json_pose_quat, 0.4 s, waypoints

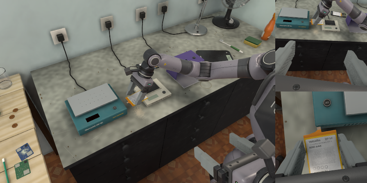R 570 -309 91, 38 25 -89, 57 -82 1, 63. L 361 79 337, 35 -82 -45, -93 -38 -3, 94. Camera 552 320 777, 0 -70 -72, -100 0 0
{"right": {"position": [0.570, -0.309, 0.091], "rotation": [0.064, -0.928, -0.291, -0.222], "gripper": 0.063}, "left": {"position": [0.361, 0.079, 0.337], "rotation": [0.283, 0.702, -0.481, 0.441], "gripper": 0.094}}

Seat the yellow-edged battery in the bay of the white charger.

{"right": {"position": [0.517, -0.393, 0.076], "rotation": [0.056, -0.935, -0.273, -0.217], "gripper": 0.056}}
